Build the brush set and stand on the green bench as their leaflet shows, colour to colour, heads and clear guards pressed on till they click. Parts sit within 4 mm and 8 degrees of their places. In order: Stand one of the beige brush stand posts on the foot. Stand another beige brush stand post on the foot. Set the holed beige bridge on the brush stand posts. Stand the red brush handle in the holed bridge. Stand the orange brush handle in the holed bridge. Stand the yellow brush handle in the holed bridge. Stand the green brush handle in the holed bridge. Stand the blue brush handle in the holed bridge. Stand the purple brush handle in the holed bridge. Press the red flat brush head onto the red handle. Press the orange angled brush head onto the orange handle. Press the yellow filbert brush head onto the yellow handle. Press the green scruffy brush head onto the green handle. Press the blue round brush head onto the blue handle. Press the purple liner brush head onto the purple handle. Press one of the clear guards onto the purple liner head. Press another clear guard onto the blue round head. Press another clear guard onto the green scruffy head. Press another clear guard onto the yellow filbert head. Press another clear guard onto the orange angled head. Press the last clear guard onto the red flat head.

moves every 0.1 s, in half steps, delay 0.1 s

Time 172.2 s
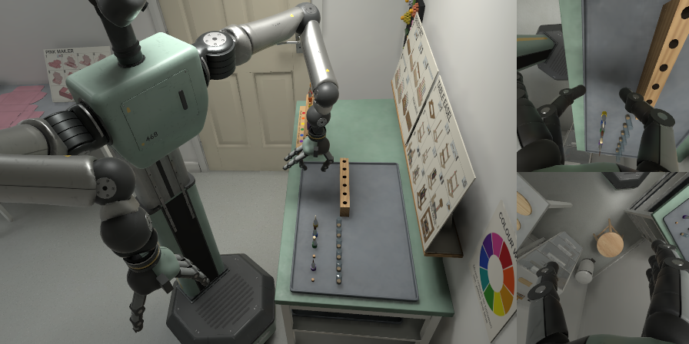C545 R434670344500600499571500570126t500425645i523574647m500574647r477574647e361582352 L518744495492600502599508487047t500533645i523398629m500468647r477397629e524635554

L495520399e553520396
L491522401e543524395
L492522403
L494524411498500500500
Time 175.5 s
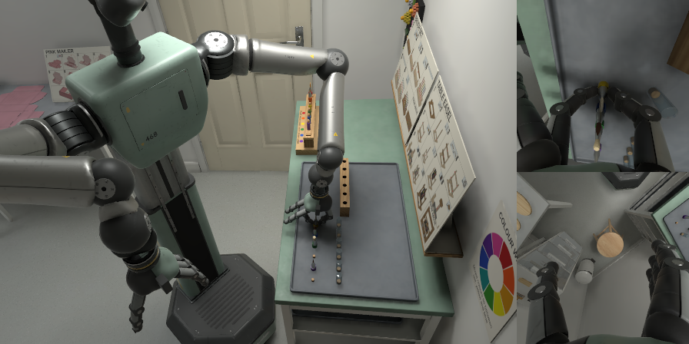C545 R434670343501600500571500570126t500425645i523574647m500574647r477574647e361582352 L516768460492600502599508486009t500515645i523399630m500488647r477399631e534650516

Li500506505r500506505
Li500506505r500506505
Li500507505r500507505
Li500507505r500507504
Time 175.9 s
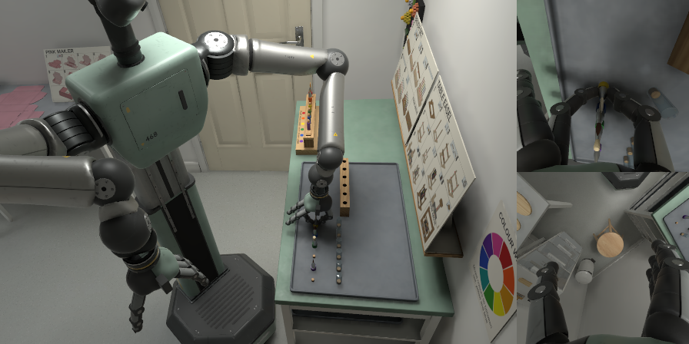C545 R434670343501600500571500570126t500425645i523574647m500574647r477574647e361582352 L516769460492600502599508486007t500513644i523406636m500488646r477406636e534650516

L498496502i500506504r500507504
L498482502i500506504r500507504
L499464506i500504502r500507504
L500448524r500507504
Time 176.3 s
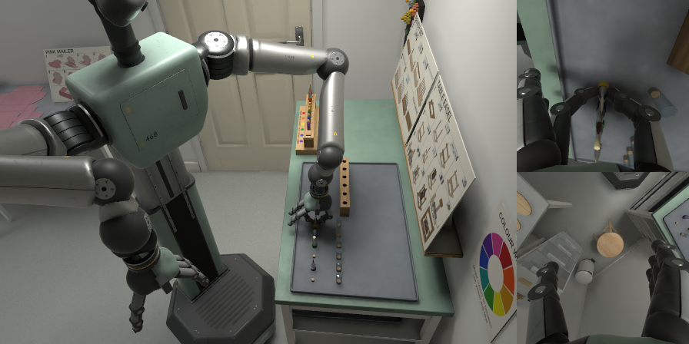C545 R434670343501600500571500570126t500425645i523574647m500574647r477574647e361582352 L516766460492600502599508486007t500513644i523414642m500488646r477415642e535648517

L500440548e499460554
L501448576i500503502r500503501
L502460595
L503468605
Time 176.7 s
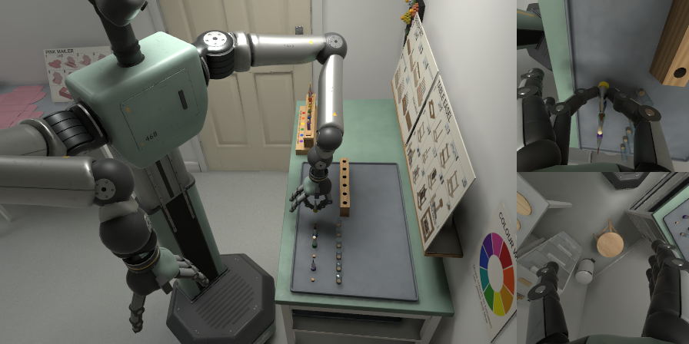C545 R434670343501600500571500570126t500425645i523574647m500574647r477574647e361581351 L516755473492600502599508486007t500513644i523416643m500489646r477421645e532640535

L503470605i500501500r500501500
L503468605i500499499
L503468603
L503468603i500502501
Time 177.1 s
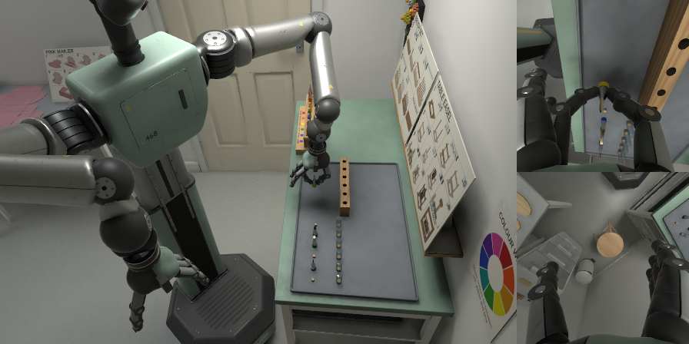C545 R434670344501600500571500570126t500425645i523574647m500574647r477574647e361581351 L518748496492600501599508486007t500513644i523418643m500488646r477423645e521634559

L501470600
L501470602e417478581
L503468605e409484576
L503468603e410484566
